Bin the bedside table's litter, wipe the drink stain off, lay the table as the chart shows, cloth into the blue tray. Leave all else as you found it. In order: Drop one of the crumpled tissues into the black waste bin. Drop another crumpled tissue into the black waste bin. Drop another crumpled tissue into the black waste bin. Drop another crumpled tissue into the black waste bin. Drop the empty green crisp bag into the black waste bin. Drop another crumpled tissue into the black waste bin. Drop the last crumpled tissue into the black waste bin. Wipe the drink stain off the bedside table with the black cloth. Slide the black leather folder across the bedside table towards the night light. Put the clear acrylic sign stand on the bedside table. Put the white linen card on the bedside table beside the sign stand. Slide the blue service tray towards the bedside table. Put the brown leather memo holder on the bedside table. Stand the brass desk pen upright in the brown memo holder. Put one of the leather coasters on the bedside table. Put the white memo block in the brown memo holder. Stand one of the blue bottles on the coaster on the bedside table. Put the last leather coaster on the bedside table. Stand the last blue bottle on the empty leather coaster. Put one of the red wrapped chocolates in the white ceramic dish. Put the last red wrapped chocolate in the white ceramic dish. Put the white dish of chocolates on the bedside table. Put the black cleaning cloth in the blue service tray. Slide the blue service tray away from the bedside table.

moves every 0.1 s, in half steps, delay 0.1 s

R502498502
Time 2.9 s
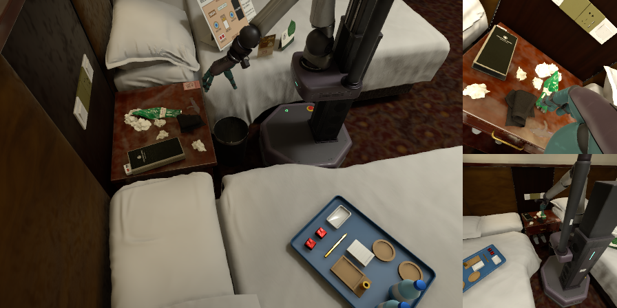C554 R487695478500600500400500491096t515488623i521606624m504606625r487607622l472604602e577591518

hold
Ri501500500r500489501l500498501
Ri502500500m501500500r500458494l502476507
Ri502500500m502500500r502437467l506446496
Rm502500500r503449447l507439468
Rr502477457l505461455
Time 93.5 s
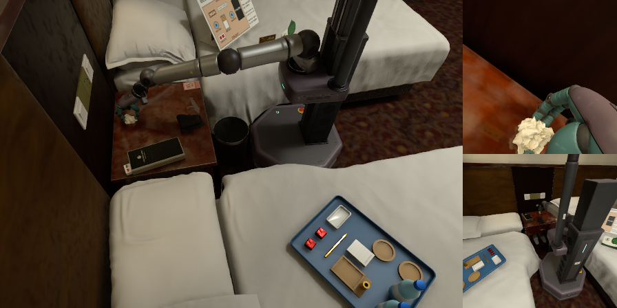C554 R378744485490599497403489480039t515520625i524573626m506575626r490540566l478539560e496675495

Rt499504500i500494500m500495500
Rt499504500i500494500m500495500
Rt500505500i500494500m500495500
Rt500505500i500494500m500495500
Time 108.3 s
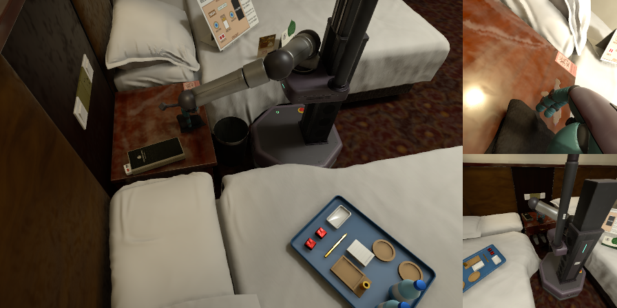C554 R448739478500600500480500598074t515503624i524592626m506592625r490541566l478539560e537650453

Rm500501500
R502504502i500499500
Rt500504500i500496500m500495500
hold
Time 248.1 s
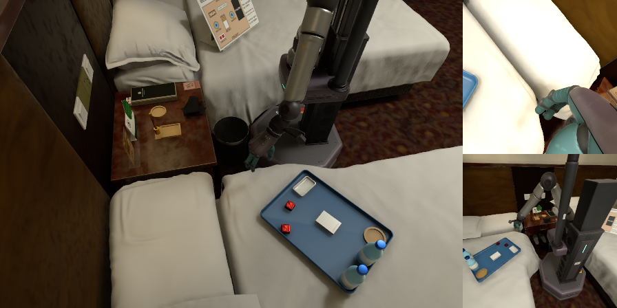C554 R528725404500600500416500445068t515506625i524588626m506589625r490540566l478539559e569605476

R617514410498484500500
R615518410500486500500
R615518410500486498500
R615520410500486498500
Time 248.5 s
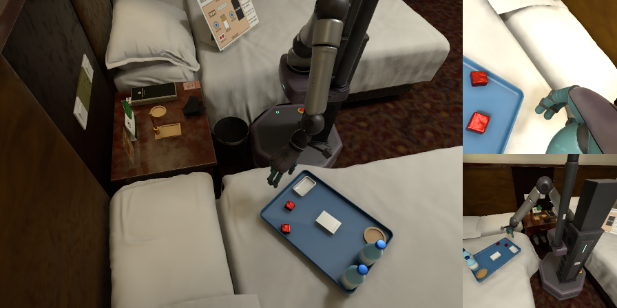C554 R547727388500600499422500438068t515506625i524588626m506589625r490540566l478539559e575610469

R615522412498486498500
R615522410498486500500
R615524412498488500500
R612522414500488500500
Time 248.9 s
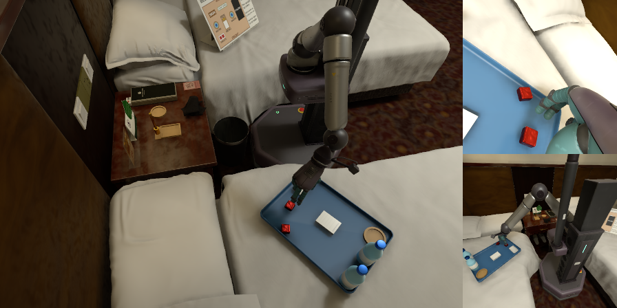C554 R566731373501600500427500432068t515506625i524588626m506589625r490540566l478539559e580618461

R608522417500488500500
R591518430498490500500
R569512448498492500500
R543506469e506532481
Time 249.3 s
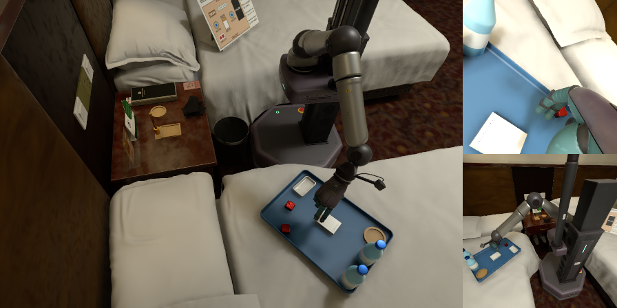C554 R583735360501600500431500427068t515506625i524588626m506589625r490540566l478539559e585629452

Re498518489
hold
hold
hold
hold
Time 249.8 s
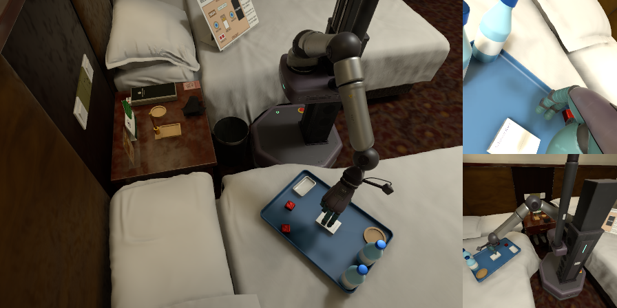C554 R587736357501600500432500426068t515506625i524588626m506589625r490540566l478539559e586632450

hold
R498498502
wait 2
R498518502500502500500
R498540502t500499500i500501500
R498562502t500504500i500499500m500498500
R498570502500502498500t500502500i500497500m500497500
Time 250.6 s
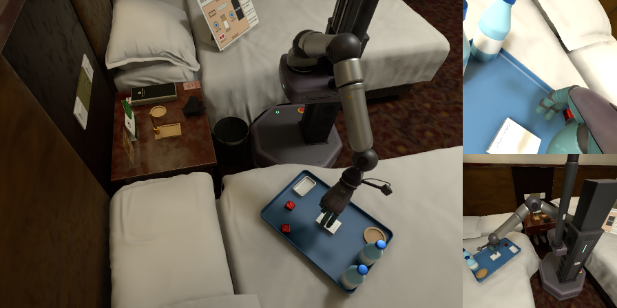C554 R586738357501600499432500427068t515506625i524588626m506589625r490540566l478539559e586634450

R500562502t500503500i500499500m500498500
R500552502500502500500t500500499i500498500m500499500
R500532502t500503500i500499500m500498500
Rt500499500i500501500m501500500
